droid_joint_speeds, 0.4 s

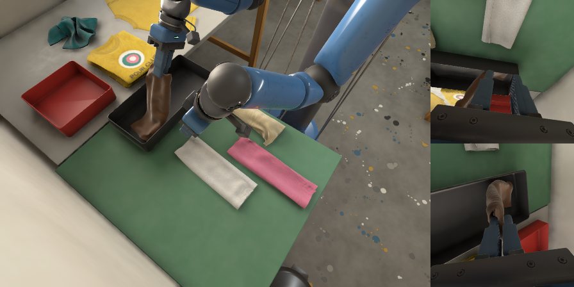R joints -21 6 117 3 -91 84, 522 -31 977, 47 24 -85, 75 40 53, 10. L joints 6 10 115 23 -111 -56, 514 177 981, 24 -35 -91, 87 49 4, 30. Torso joints 715. Base. Camera 602 495 1503, -21 -42 -88, -91 42 1

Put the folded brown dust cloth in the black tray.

[0.01, -0.13, 0.01, 0.00, 0.05, -0.01, 0.91, 0.00, 0.00, 0.00, 0.00, 0.00, 0.00, 0.68, 0.000, 0.000, 0.000, 0.000]
